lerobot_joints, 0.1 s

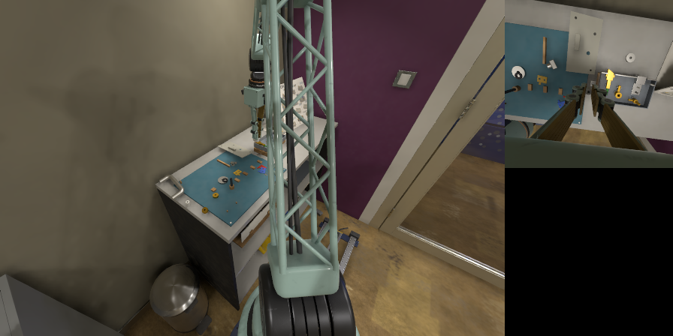R joints 49 31 99 2 50 -50, 535 -573 131, 1 2 -100, -1 -100 -2, 14. Torso joints 46. Head -53 39. Camera 31 142 618, 46 -62 -63, -80 -60 0
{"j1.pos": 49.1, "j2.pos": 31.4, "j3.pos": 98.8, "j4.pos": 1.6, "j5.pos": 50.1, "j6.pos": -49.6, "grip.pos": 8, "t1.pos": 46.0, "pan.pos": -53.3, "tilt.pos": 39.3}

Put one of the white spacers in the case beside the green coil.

{"j1.pos": 52.1, "j2.pos": 32.4, "j3.pos": 97.6, "j4.pos": 0.0, "j5.pos": 50.1, "j6.pos": -51.4, "grip.pos": 6, "t1.pos": 45.9, "pan.pos": -53.1, "tilt.pos": 39.2}
